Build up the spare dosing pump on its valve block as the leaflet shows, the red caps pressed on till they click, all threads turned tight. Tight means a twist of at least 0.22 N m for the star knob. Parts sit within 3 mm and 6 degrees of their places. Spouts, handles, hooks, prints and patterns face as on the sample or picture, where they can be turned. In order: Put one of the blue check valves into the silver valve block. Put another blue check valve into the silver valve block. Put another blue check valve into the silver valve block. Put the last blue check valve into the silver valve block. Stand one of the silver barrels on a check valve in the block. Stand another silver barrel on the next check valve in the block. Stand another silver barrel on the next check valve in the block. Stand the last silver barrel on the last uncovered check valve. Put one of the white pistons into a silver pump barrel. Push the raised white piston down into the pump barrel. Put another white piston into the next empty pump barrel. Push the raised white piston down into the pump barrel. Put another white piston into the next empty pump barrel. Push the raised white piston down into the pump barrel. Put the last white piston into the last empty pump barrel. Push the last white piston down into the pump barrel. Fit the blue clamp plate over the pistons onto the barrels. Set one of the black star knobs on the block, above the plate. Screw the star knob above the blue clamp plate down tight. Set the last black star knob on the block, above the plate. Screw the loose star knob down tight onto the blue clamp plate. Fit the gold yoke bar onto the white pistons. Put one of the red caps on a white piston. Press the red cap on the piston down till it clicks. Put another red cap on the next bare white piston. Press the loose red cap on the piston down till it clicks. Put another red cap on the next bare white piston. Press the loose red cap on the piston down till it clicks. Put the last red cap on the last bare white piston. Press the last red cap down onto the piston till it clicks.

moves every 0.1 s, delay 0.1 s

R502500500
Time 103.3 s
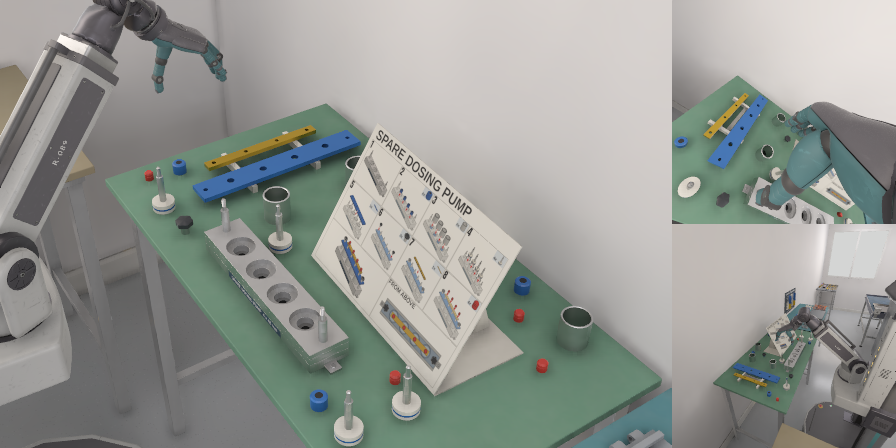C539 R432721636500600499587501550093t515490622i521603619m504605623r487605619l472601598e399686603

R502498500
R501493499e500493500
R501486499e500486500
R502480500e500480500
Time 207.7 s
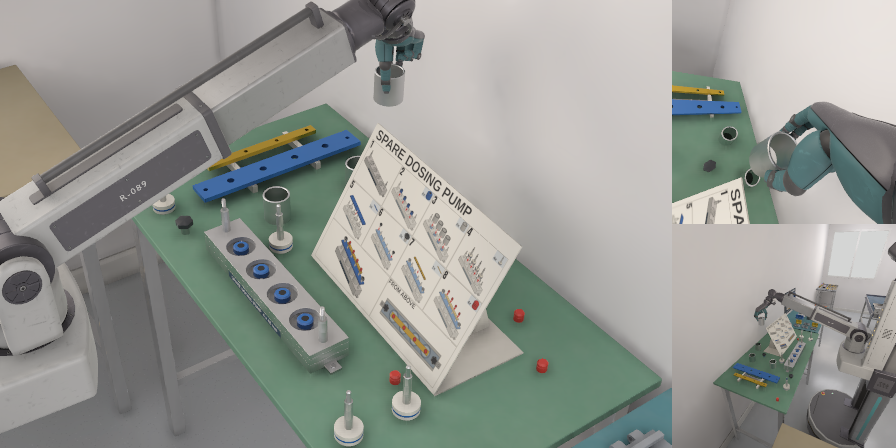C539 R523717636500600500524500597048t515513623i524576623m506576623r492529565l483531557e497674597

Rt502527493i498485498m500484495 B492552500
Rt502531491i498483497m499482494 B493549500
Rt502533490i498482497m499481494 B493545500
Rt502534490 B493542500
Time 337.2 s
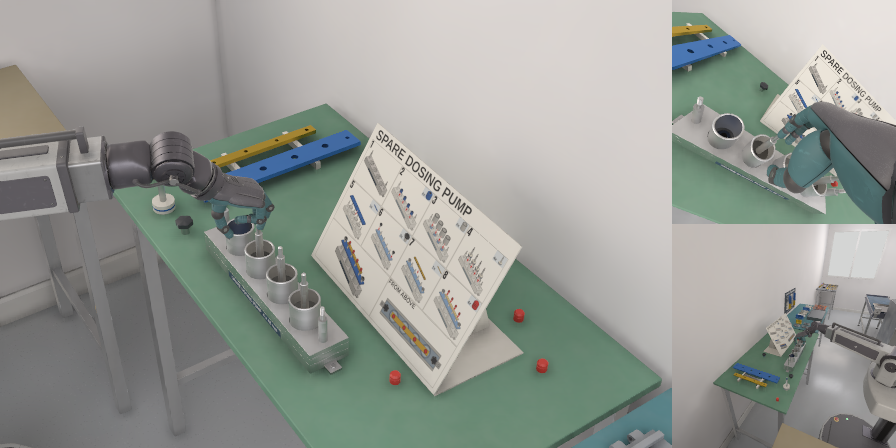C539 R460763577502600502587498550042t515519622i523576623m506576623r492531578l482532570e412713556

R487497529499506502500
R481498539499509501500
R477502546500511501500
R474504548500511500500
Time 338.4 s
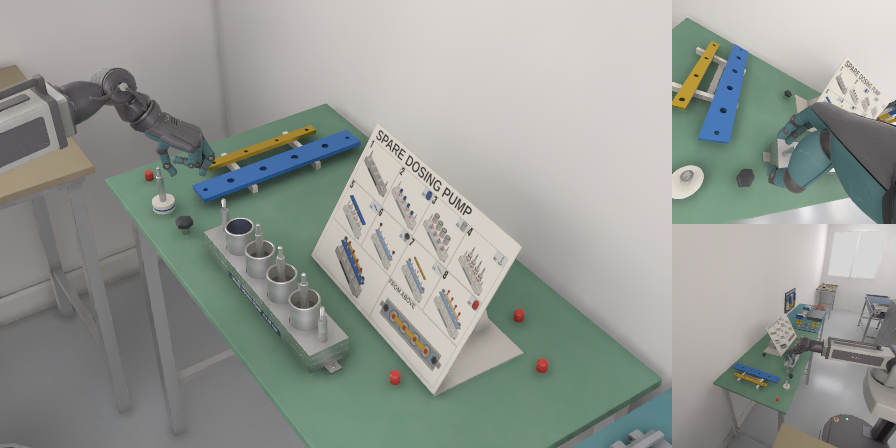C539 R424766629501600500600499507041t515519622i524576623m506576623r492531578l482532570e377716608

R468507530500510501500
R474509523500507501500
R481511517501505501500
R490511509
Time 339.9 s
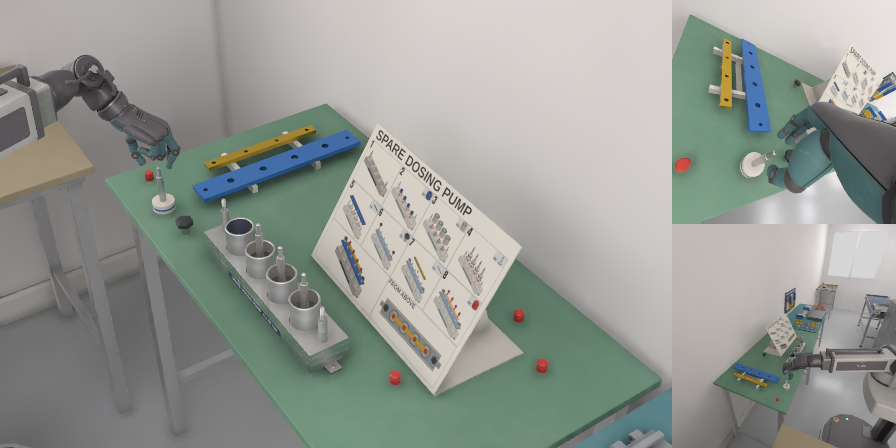C539 R409773643500600501600500492041t515519622i524576623m506576623r492531578l482532570e367721621

hold
R501506500t500504500i500497500m500496500
R502512500t500505500i500495500m500495500
R502516501t500505500m500494500
R501517501t500505500i500495500m500494500
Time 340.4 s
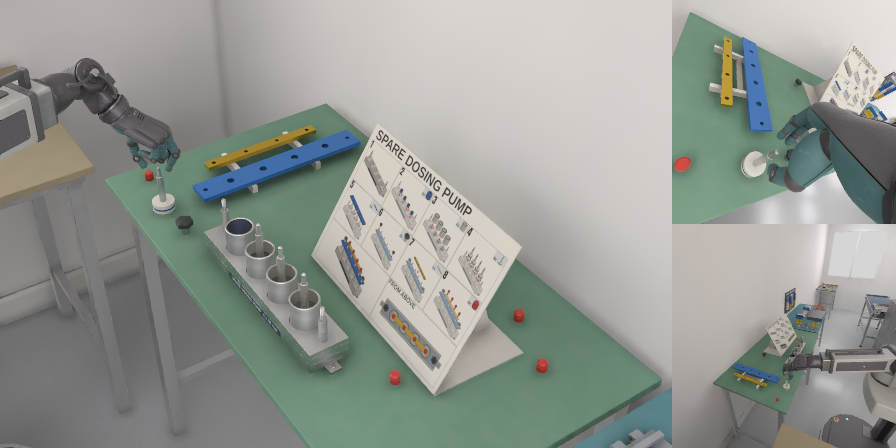C539 R409776643500600500600500492034t515523622i524572623m506572623r492531578l482532570e367725621

R501516500t500502500i500498500m500498500
R501513499t501506499i500497500m500497499
R501509499t500501500i500499500m500499500
R501505500t500503499i500499500m500498499
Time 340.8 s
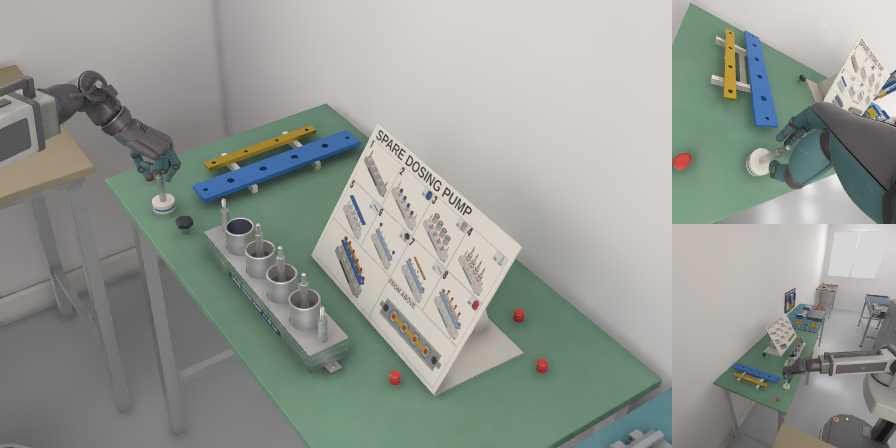C539 R409782643500600500600500492025t515528622i524568623m506568623r492531578l482532570e367729621

R501503500t501510497i499495499m500494498r500499497l501500498
Rt499500500i500499500m500500501r499500500l500501501
Rt500498501m500501501
Rm500503501r500501501
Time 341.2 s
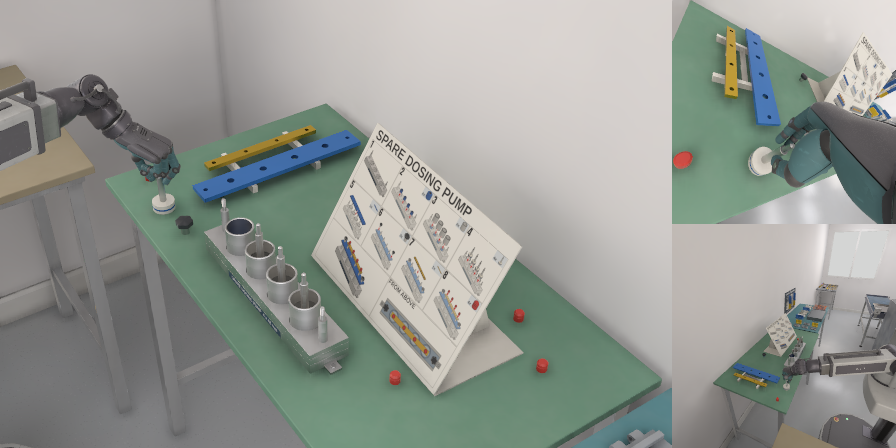C539 R409783644500600501600500492016t516533620i523565622m506564622r491531577l482532569e367730621

Rt501505501i498496500m498496501
Rt501509501i498496500m498496501
Rt501509500m498496500
Rt500506500i499492499m499494499
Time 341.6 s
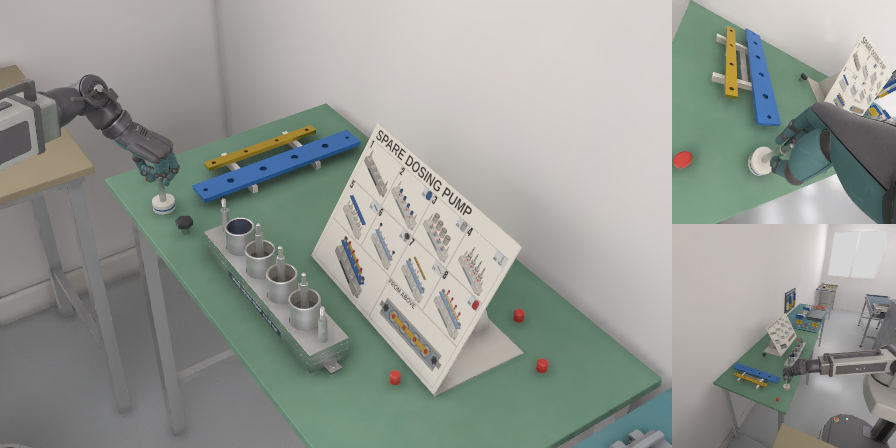C539 R409783644500600501600500492013t516535623i522563623m505563624r491532578l482533570e367730621

Rt500505499i499491498m500494498
Rt500506499i499491498m500494499
Rt501509497i500491498m500494499
Rt500510496m500494498
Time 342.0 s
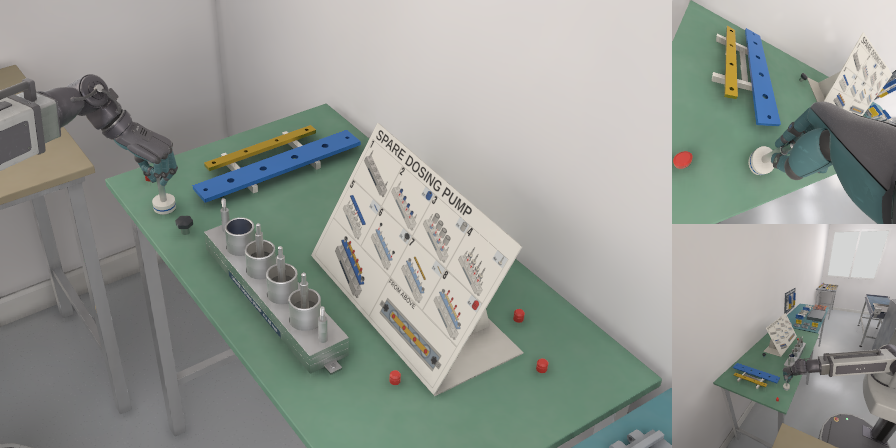C539 R409783644500600501600500492006t516537623i521558622m504558623r491532578l482533570e367730621

Rt500511496i500492498m501493497
Rt500512496
Rt500514495i499494498
Rt500516494m500495498
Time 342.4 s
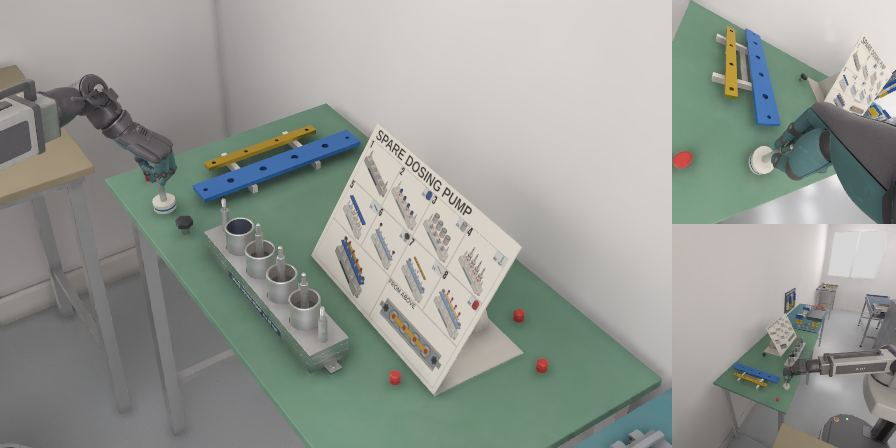C539 R409783644500600501600500492005t516537623i522557622m504557623r491532578l482533570e367730621

hold
R502499499
R502494499
R501486500
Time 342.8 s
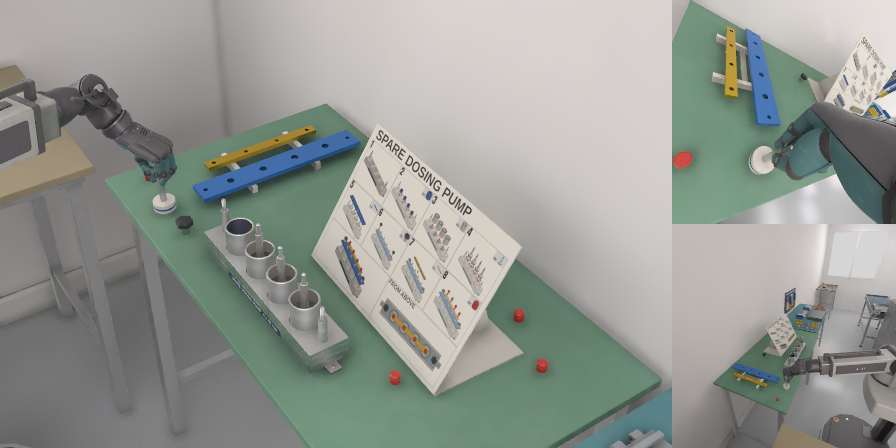C539 R409783643500600500600500492005t515537623i522557622m504557623r491532578l482533570e367729621

R501475500500497500500
R501465499500493501500
R502456498500490501500
R504450497500489501500
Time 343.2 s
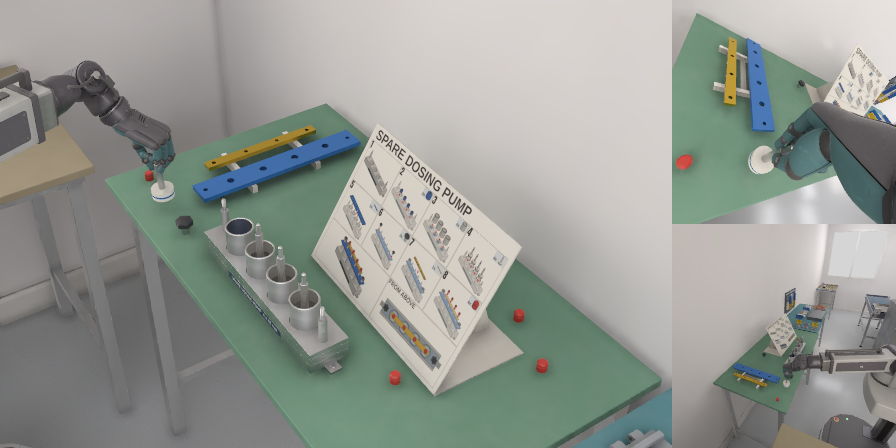C539 R409771644499600500600501499005t515537623i522557622m504557623r491532578l482533570e367717619

R510450491500488501500
R517453484500487501500
R527464475500487500500
R534477467500488500500
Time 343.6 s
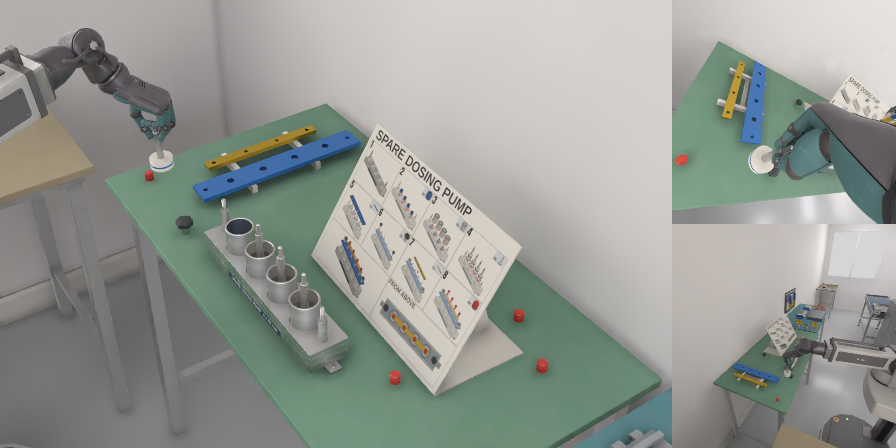C539 R413752640498600500599502515005t515537623i522557622m504557623r491532578l482533570e371704613

R538489463500488501500
R540496461500487501500
R541500461500487500500
R541501461499488500500
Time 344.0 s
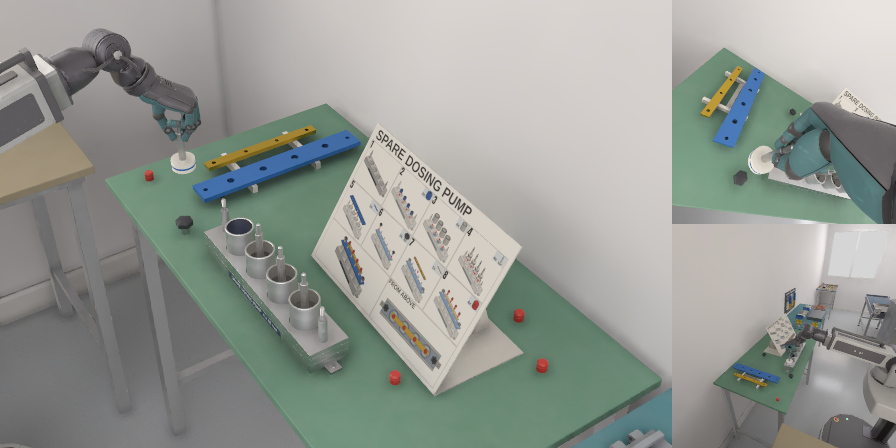C539 R430746623496600500593503536005t515537623i522557622m504557623r491532578l482533570e390699593

R540502461499488500500
R539503462499488500500
R536508466500488500500
R530514472500490500500
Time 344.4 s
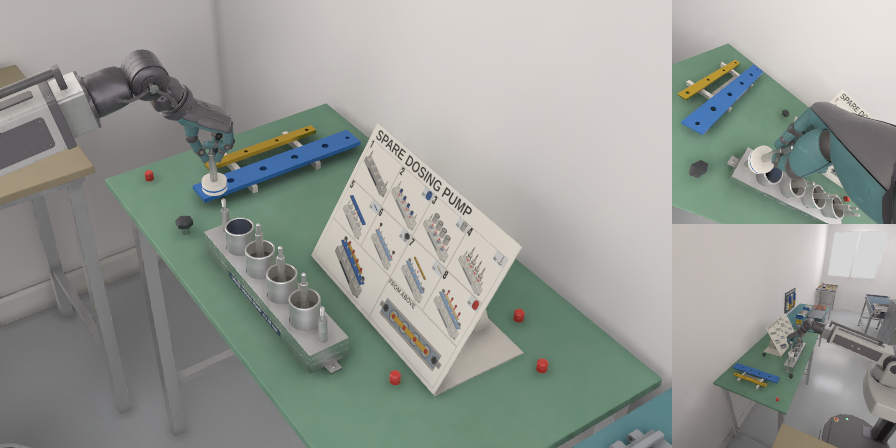C539 R445747608496600499586504551005t515537623i522557622m504557623r491532578l482533570e403699581

R521519480499492500500
R512521489499494500500
R505518496500496500500
R501513499
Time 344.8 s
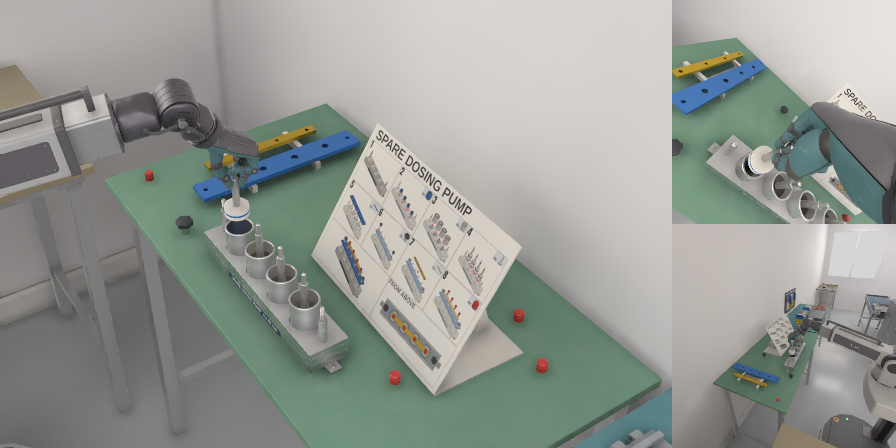C539 R455755599496600498578505562005t515537623i522557622m504557623r491532578l482533570e414707572

R500506500
hold
hold
R501500500
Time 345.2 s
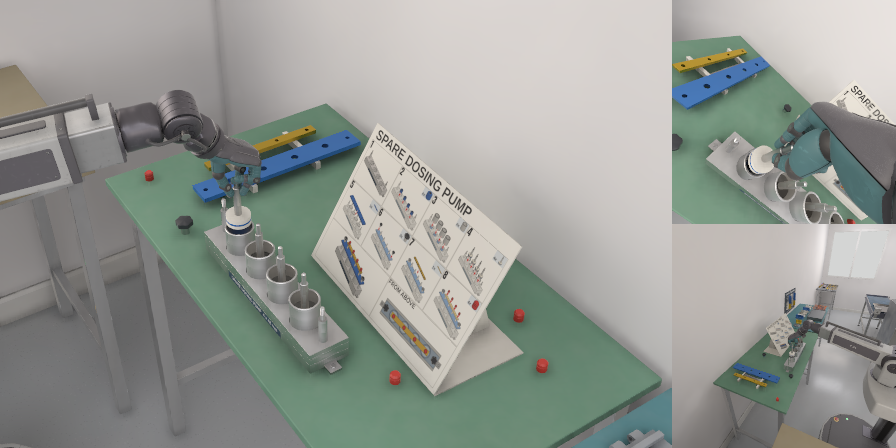C539 R455758599496600498578505563005t515537623i522557622m504557623r491532578l482533570e414708572

R501500500499500500500
R500501500498500499500
R499503501497500498500
R499504501498500498500
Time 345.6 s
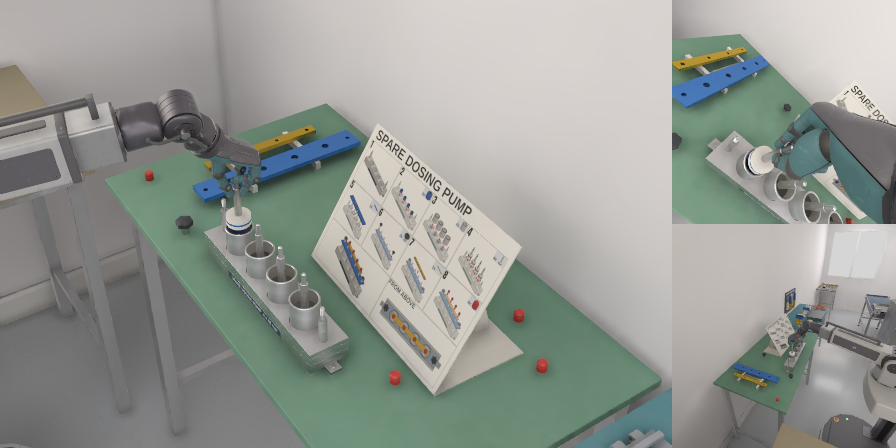C539 R454758599497600496578505563005t515537623i522557622m504557623r491532578l482533570e413709573

R500503501
R501504500
R501506500
R501506500
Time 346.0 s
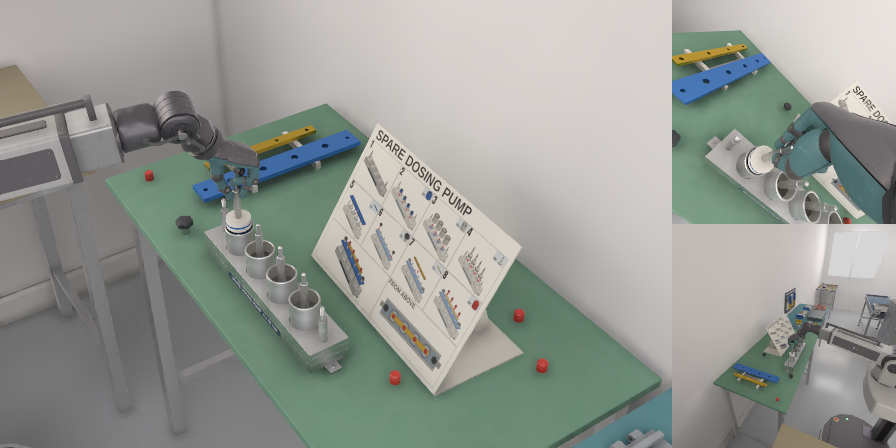C539 R454760599498600495578505563005t515537623i522557622m504557623r491532578l482533570e412710573

R501506500
R501507500
R501508500
hold
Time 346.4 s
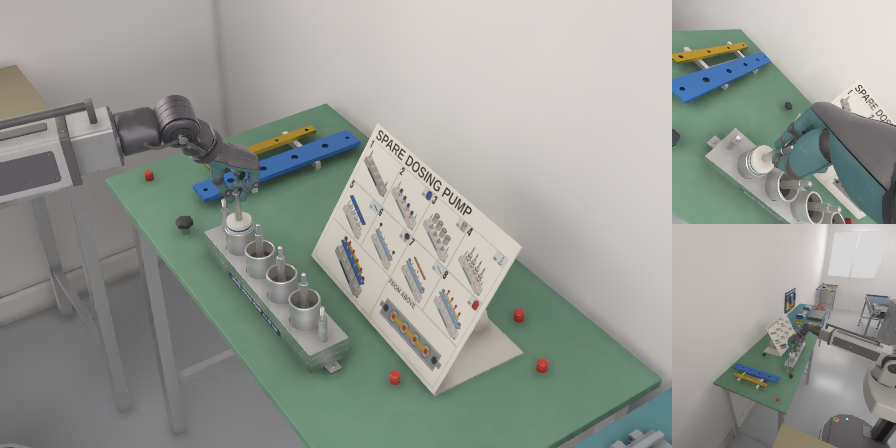C539 R454762599498600495578504563005t515537623i522557622m504557623r491532578l482533570e412712574

R501505500
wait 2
R501503499t499502499i499495498m500496498
R501501499t500501500i500498500m500499500
R501500500t500501500i500501500m500501500
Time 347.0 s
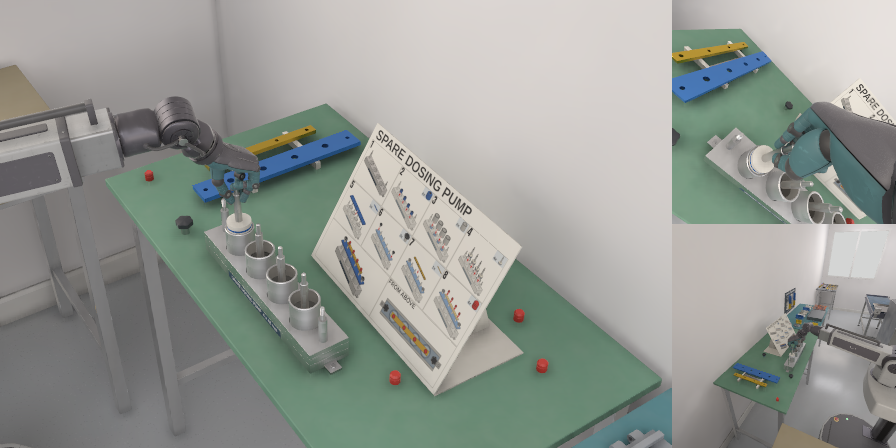C539 R454762599498600495578504563005t515537623i522557622m504557623r491532578l482533570e412712574

R501499500t500501499
R501494499t500500499i500501500m500501500
R501488499501500500500i500501500m500501500
R500479499502500500500t500498500i500503501m500503500
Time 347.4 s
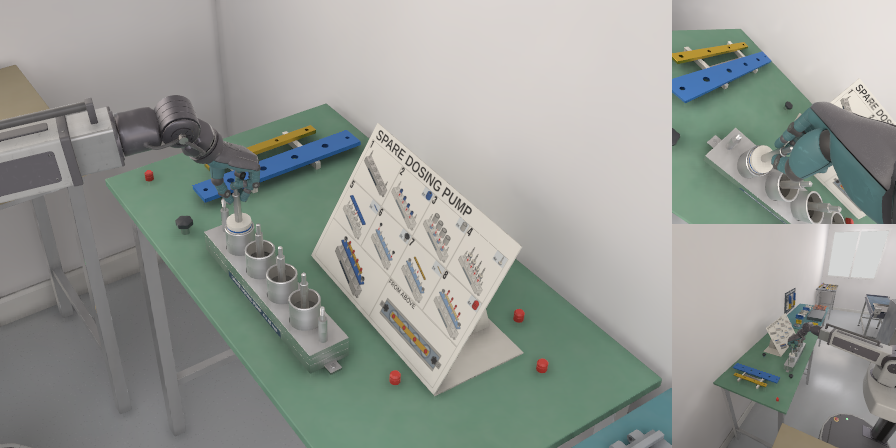C539 R454760599498600495578505563009t515535623i522559622m503559623r491532578l482533570e412709573

R499473497503500499500t500493500i500508501m500507500
R495479491t500491500i501511501m501510500
R492489485502500499500t500490499i501513500m502511499
R493496485t501490500i501512500m502511500
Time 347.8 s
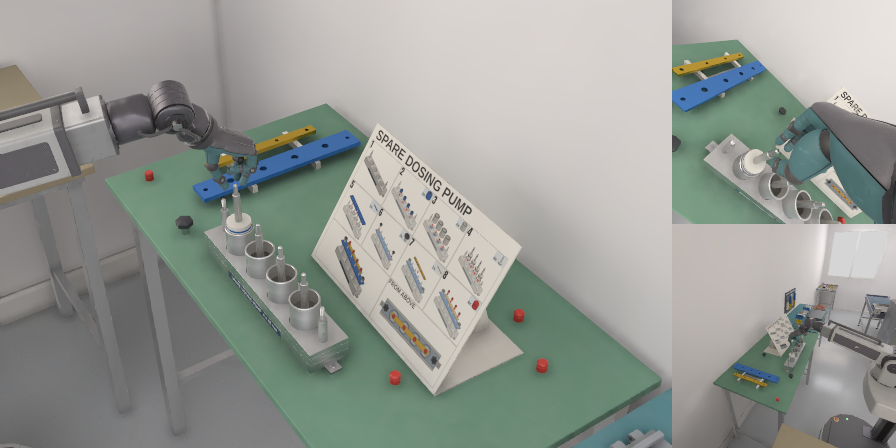C539 R453751597499600498578502563021t514530623i522566623m504565623r491532578l482533570e411704571

R495500489501500500500t501492500
R498501495i501503500m501504500
hold
hold
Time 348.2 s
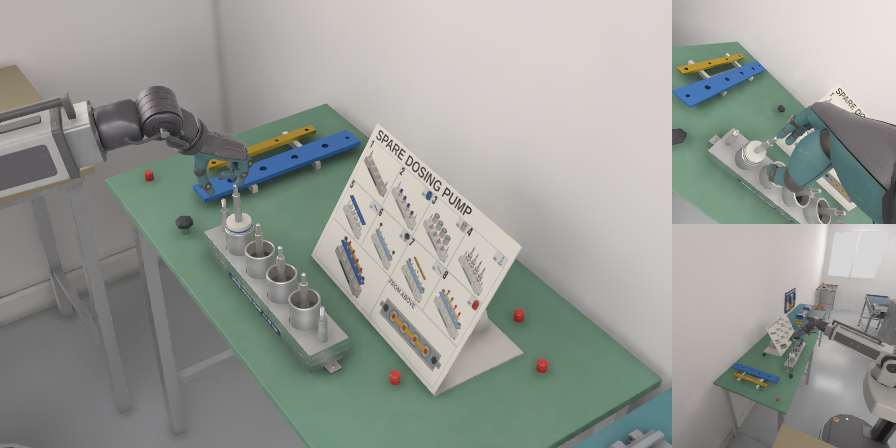C539 R450751593500600500578500563041t515520622i523577623m506576623r491532578l482533570e407703566

hold
R500501499
R499503499
R500506499
R500509500
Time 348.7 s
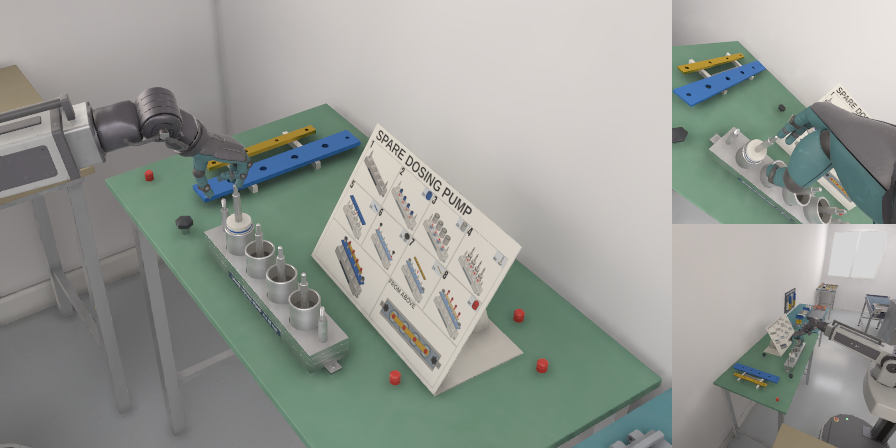C539 R450751592500600500578500563042t515519622i524576623m506576623r491532578l482533570e407704566

R501512500
R500515500
R500520500
R501522500
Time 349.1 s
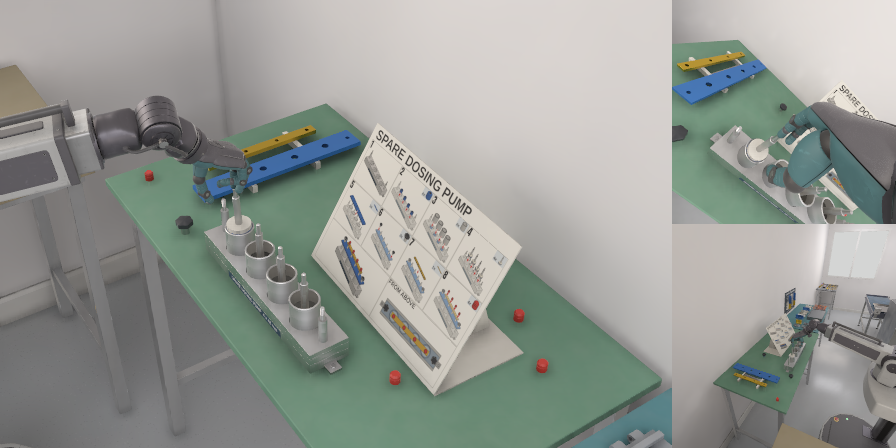C539 R450755592501600501578499563042t515519622i524577623m506576623r491532578l482533570e407707565

R501522500i500498499
R501521500
R501519500
R501515500
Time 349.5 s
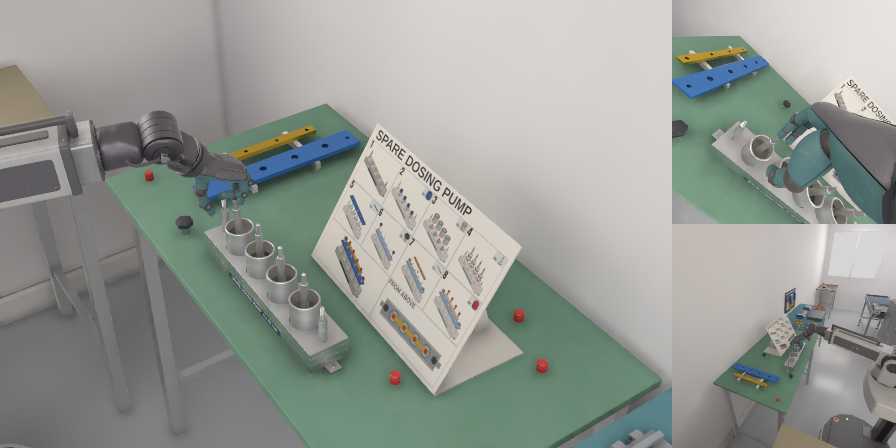C539 R450763593501600501578499563042t515519622i524575622m506576623r491532578l482533570e407714565

hold
R500508499i499501501
hold
hold
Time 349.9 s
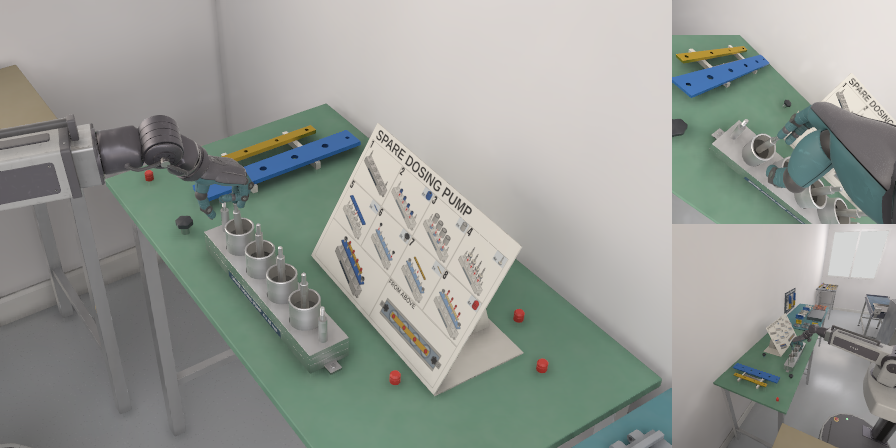C539 R450763593501600501578498563042t515519622i523575623m506576623r491532578l482533570e406714565

R501503499t500498500i500503501m500502500
R501499499t500495499i500507500m500505500
R501496500t500492500i500512500m500509500
R501493500t500490500i500517499m500510500
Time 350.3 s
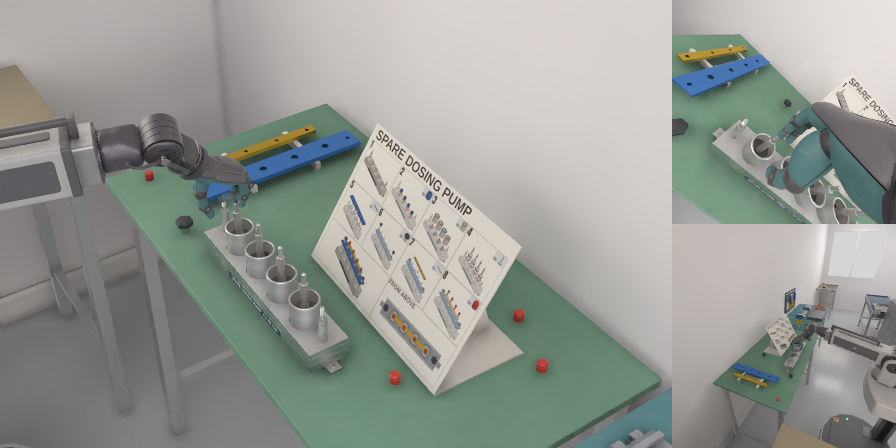C539 R450762592500600500578500563051t515515622i523581623m506581623r491532578l482533570e407713565

Rt500489500i500514498m500511500
Rt500488500i500509498m500511500
Rm500509500
Rm500505500
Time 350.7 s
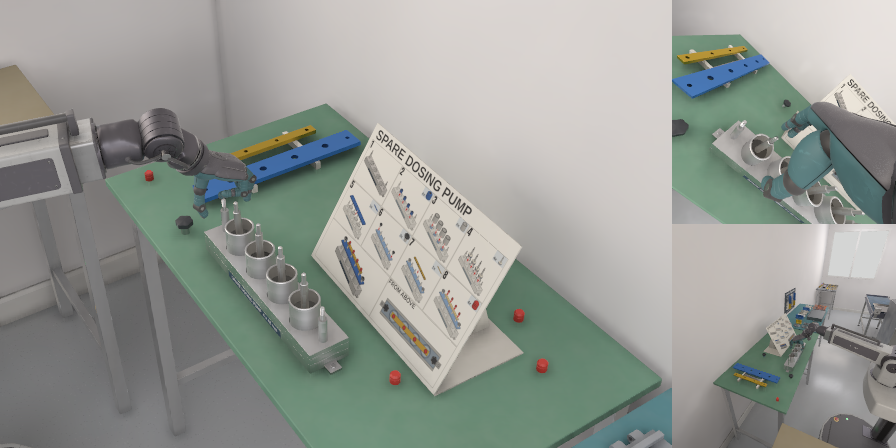C539 R450761592500600500578500563078t515501622i523595622m506594623r491532578l482533570e407712566

R501500500
Rt500499500
Rt500499500
Rt500497500i500502499m500502500r499501503l500500501
Rt500495500i499505498m499505500r498511525l499504513
Rt500493500i498507498m498507500r495540542l494524531
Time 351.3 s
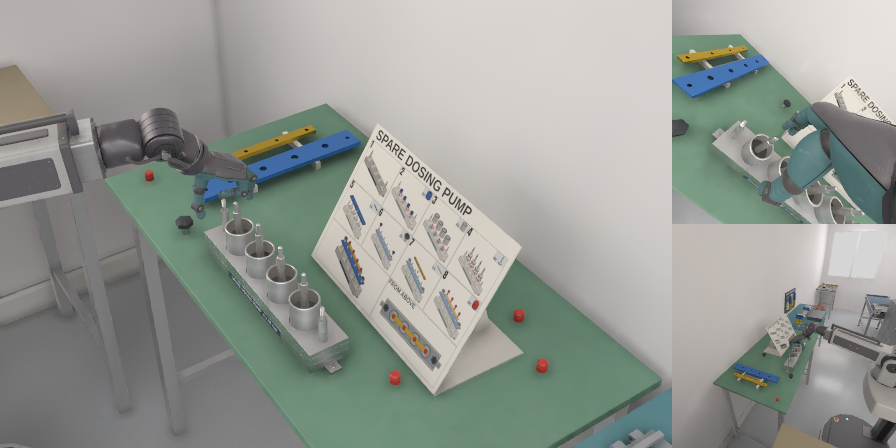C539 R450761592500600500578500563086t515497622i523598621m506598623r489533585l481533574e407712566

Rt500493500i498506498m498507500r498566536l490552531
Rr498557518l491559516
Rl493545499
Rm500501500r500514497l500522494
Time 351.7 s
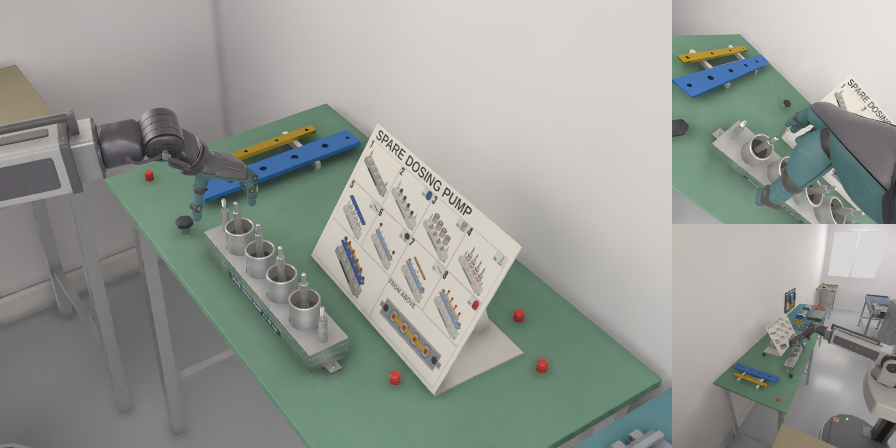C539 R450761592500600500578500563093t515490622i521604619m504604623r487598622l471592603e407712566

Rr500508497l501510495
B504500500
Rl500502499 B516500500
Rr500501500 B530500500
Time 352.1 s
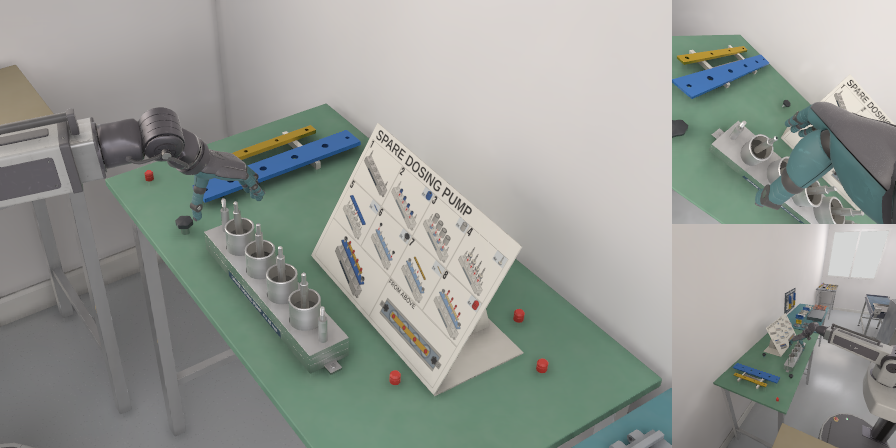C539 R451760593500600500578500563093t515490622i521604619m504605623r487605619l472602598e409712567

B538501500
B537501500
B527501500
B513500500
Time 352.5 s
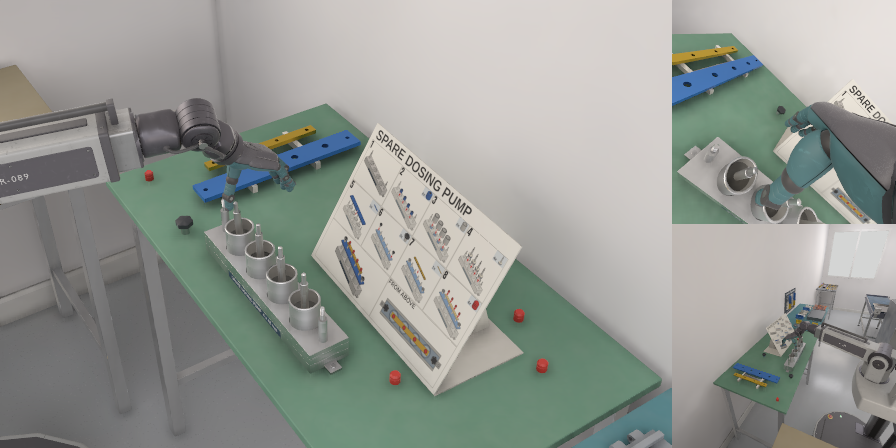C539 R466761602500600499578501563093t515490622i521604619m504605623r487606619l471602598e422712575

hold
hold
hold
hold
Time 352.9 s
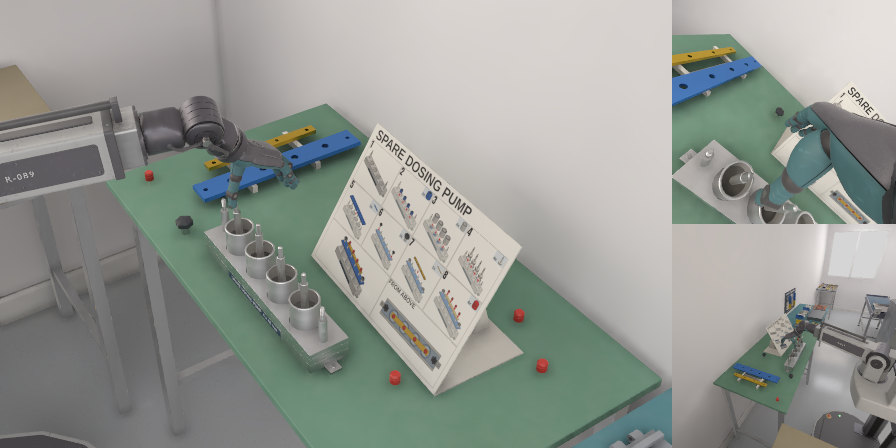C539 R465761601500600500578500563093t515490622i521604619m504605623r487606619l471602598e422712575

R502496503500498500500t500502500i500498501m500499500r500498500l500499501
R501492507500495500500t500505500i500496502m500495500r500495500l500497502
R501492516500491500500r500495500
R502494525500488500500t500504500i500496502m500495500r500495500l500497502
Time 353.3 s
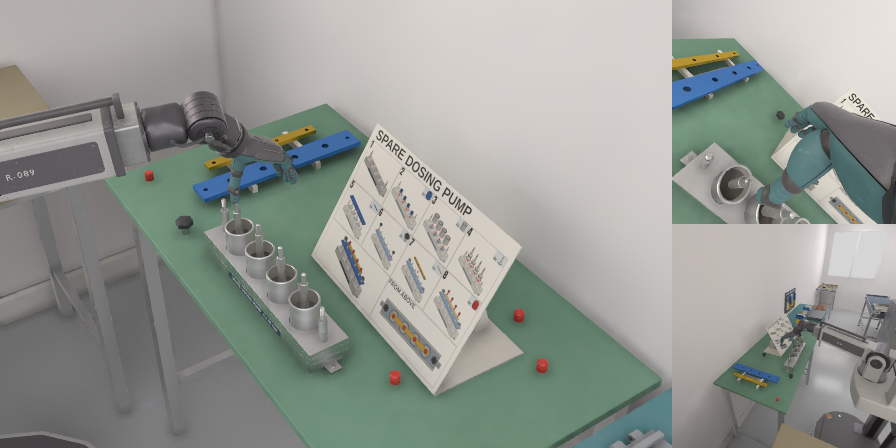C539 R465758605500600500573500568092t515494622i521600620m504601623r487601619l471599600e424709577

R503496535500485500500t500504500i500495501m500495500r500495500l501497502
R503498541500482500500t500504500
R503499544500481500500t499500500i500501500m499500500
R503499544500481501500t500502500i500500501m500499500
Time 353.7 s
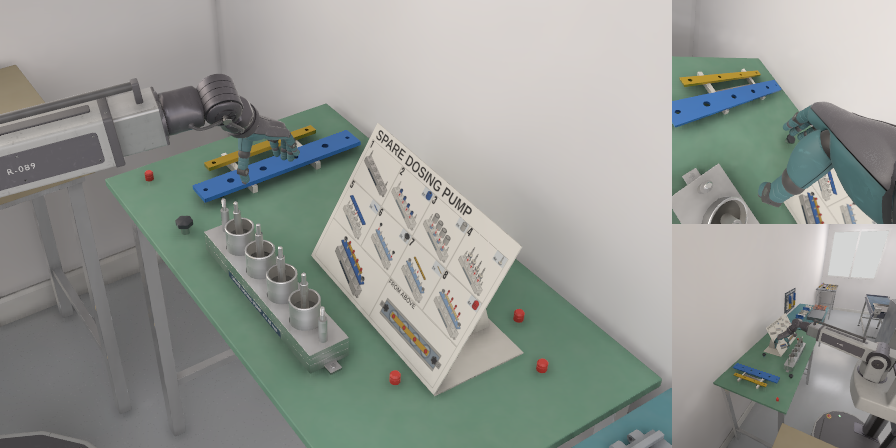C539 R466757622500600499553501585084t515498622i521596621m504597623r487596620l472596601e431708588

R502500544501481501500
R502500544501481500500
R503500544501481500500
R503500544501481500500
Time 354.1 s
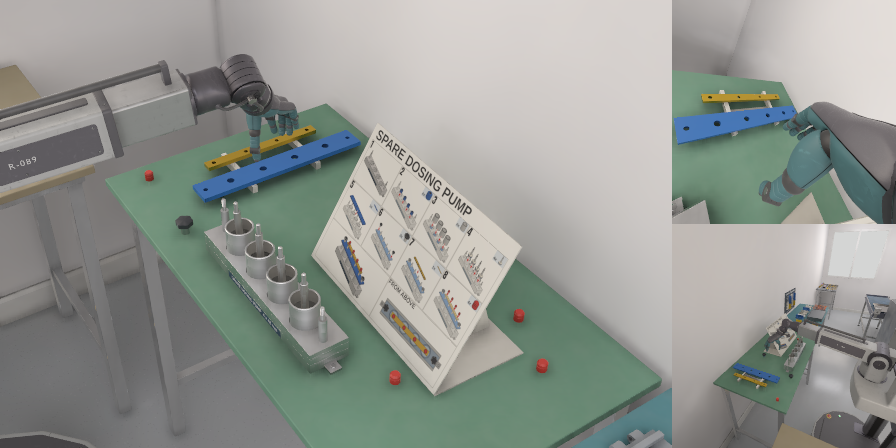C539 R467757641500600499527501596082t515499622i521596621m504596623r487596620l472596601e441708603

R503500544500481500500
R503501543500481500500
R503503543501481500500
R502508542501481501500
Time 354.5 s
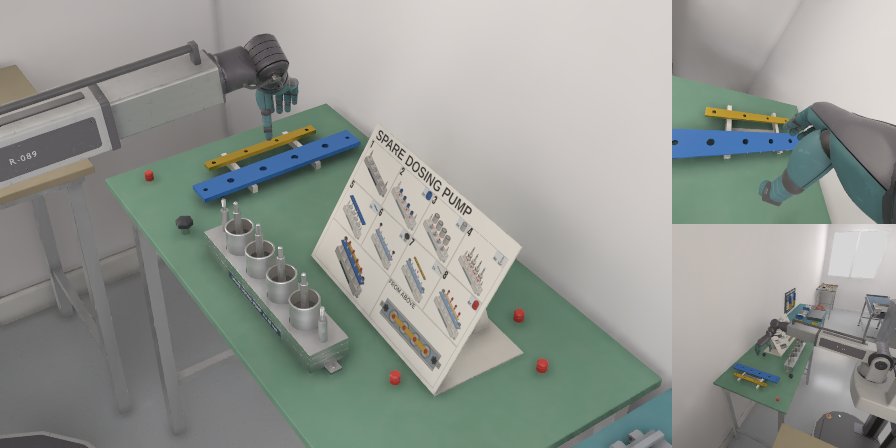C539 R468757660501600499498501600082t515499622i521596621m504596623r487596620l472596601e450708621

R502517538500481501500
R502525533500481500500
R503533523501481500500
R502539514501482500500
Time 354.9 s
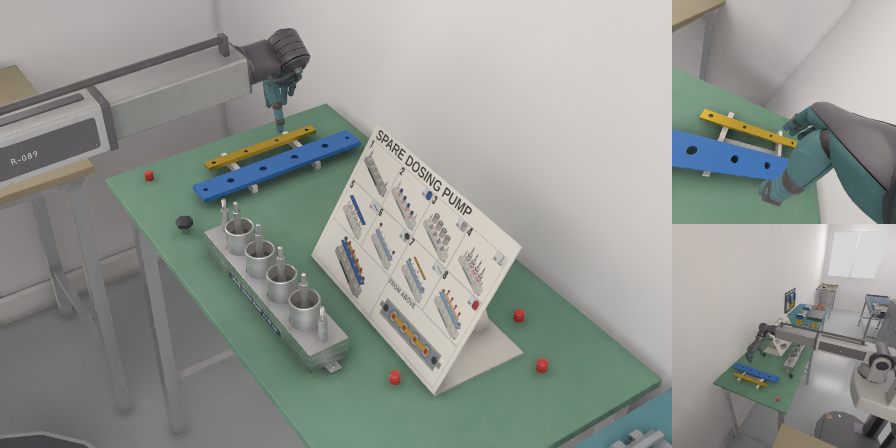C539 R469768675500600499469501595082t515499622i521596621m504596623r487596620l472596601e460717636

R501538507500483500500
R501535502500485500500
R501530499500488500500
R501525499500492500500
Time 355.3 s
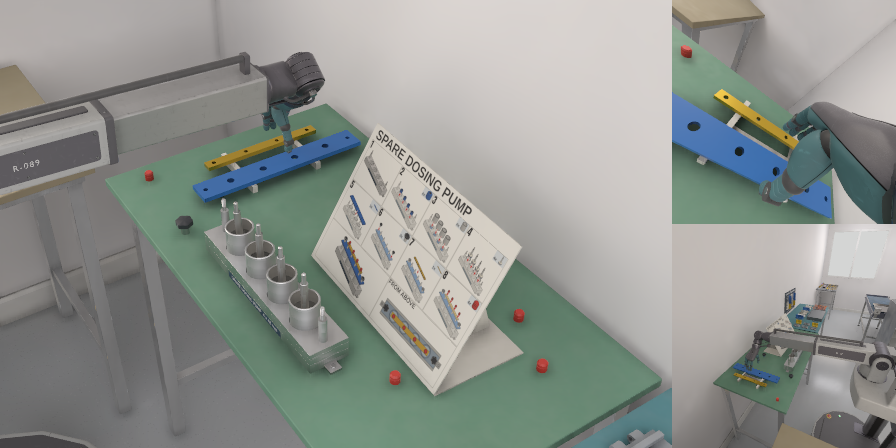C539 R469784677500600499448501586082t515499622i521596621m504596623r487596620l472596601e465730642

R501518499500496500500
R501512499
R500506499
hold
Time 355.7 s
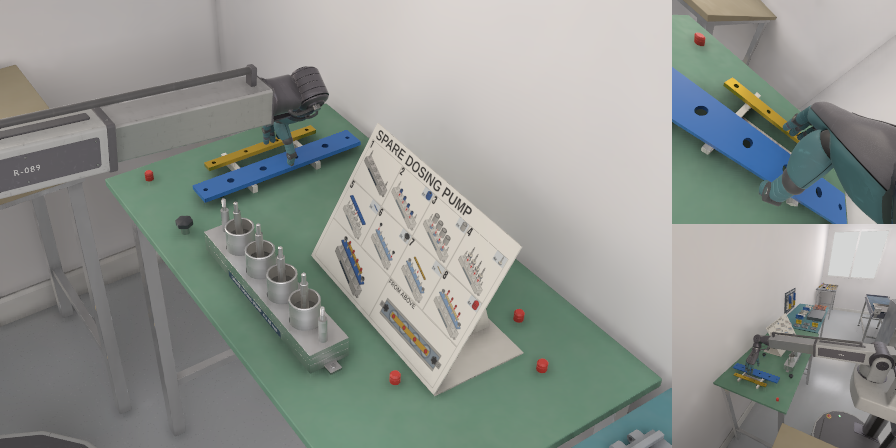C539 R469790677500600499445501584082t515499622i521596621m504596623r487596620l472596601e466736642

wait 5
R500499499
hold
hold
hold
R500504499t500502500i500497501m500497500r500497500l500497501
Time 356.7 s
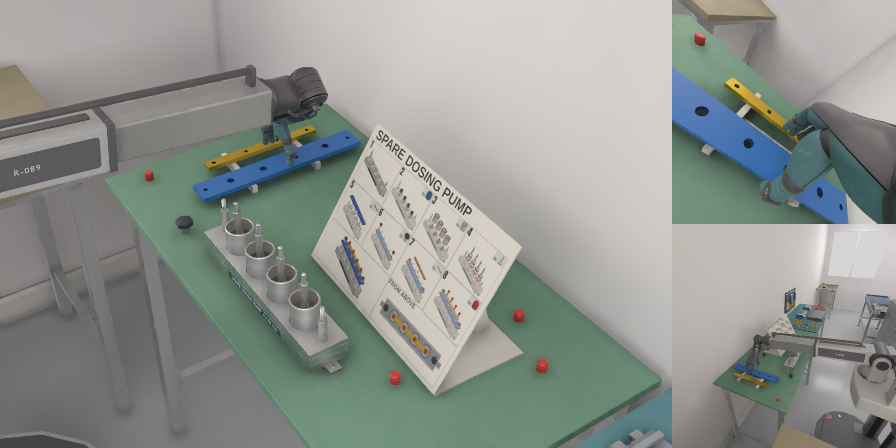C539 R468789676501600499445501584082t515499622i521596621m504596623r487596620l472596601e466735642

R500509498t500504500i500495501m500495500r500495500l500496502
R500512498l500497501
R500512498t500504500i500496501m500495500r500495500
R500511499t500503500i500496501m500495500r500495500l500498501
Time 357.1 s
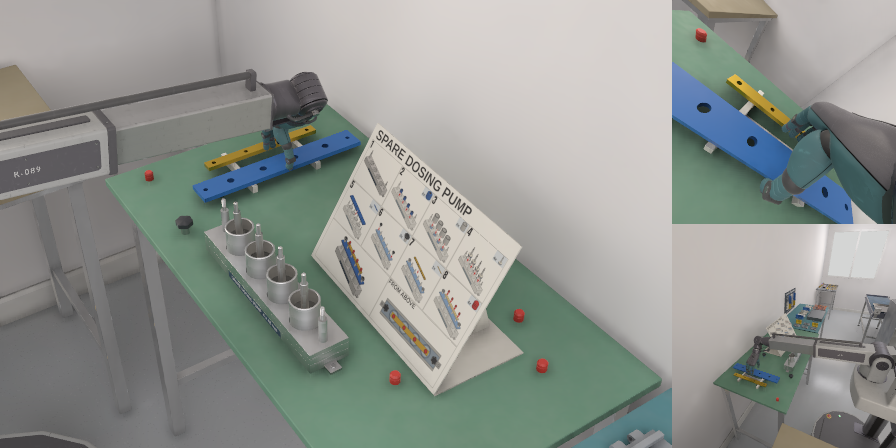C539 R468793676501600499445501584074t515502622i521591622m504592623r488592620l472593603e465739642

R501510499t500503500i500493501m500495500r500495500l500496501
R501507499t500503500m500495500r500495500l500496501
R501504499t500503500i500497500m500495500r500495500
Rt500503500m500495500r500495500l500502500
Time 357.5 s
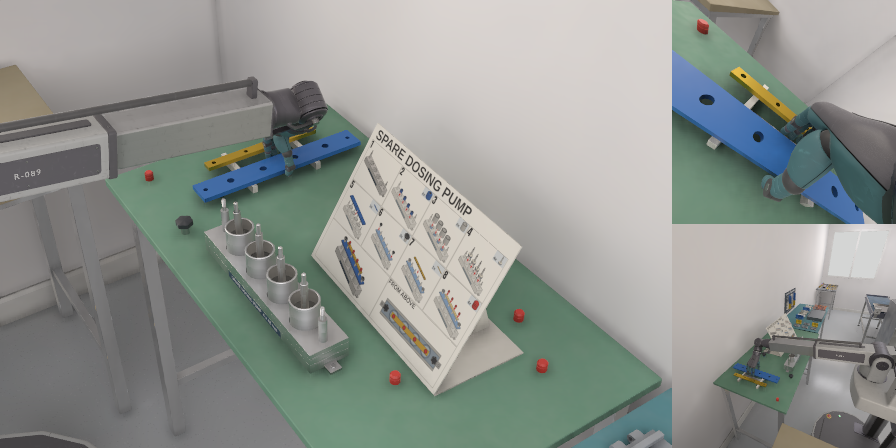C539 R468797676501600499445501584064t515506622i521584623m504586623r488586620l472588604e466742642

R500500500t500504500i500499500m500495500r500495500
Rt500504500i500497500m500495500r500495500
Rt500504500m500495500r500495500l500498501
Rt500499500m500499500r500499500l500496501
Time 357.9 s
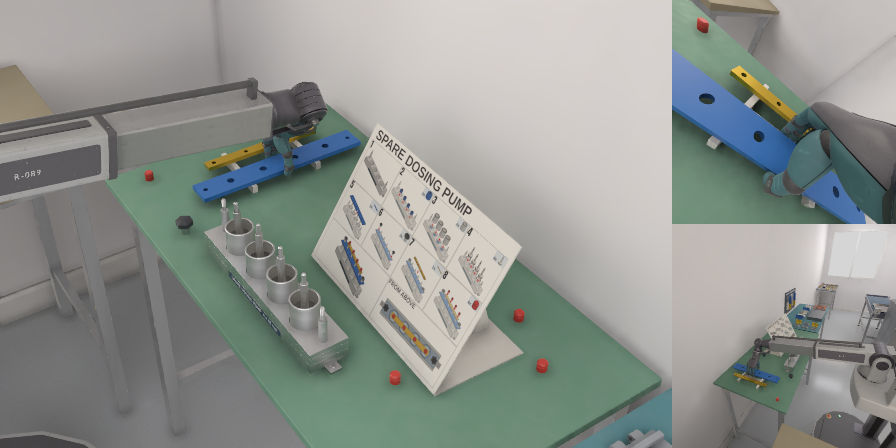C539 R468797676501600499445501584056t515509622i521581623m504580623r488580620l472589604e466742642

Ri500498500r500501500
Ri500498500m500501500r500501500l500497501
Rl500501500
Rl500501500
Ri500498500l500498501
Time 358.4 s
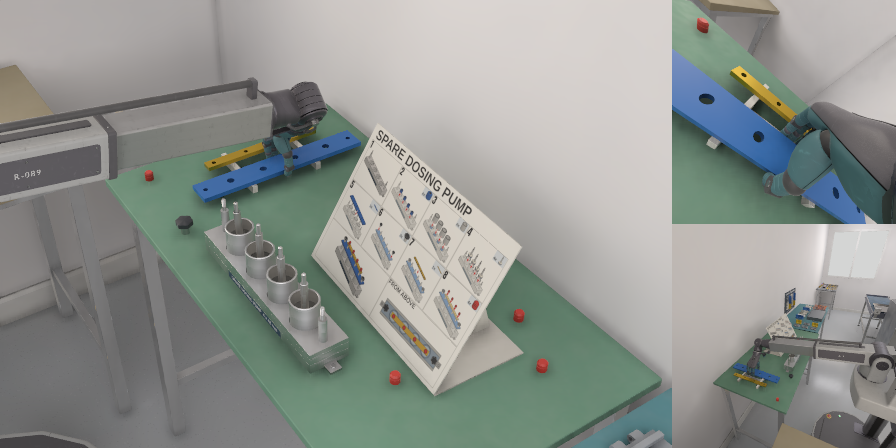C539 R468797676501600499445501584057t515508622i521580623m504581623r488580620l472587605e466742642

Rt500512499m500496499r500499500l500494502
Rt502532493i500488499m500491498r500496499l500491502
Rt503540489i500482498m500488497r500495499l500501500
Rt503537489
Rt502535490i499481498m500487497r500494500
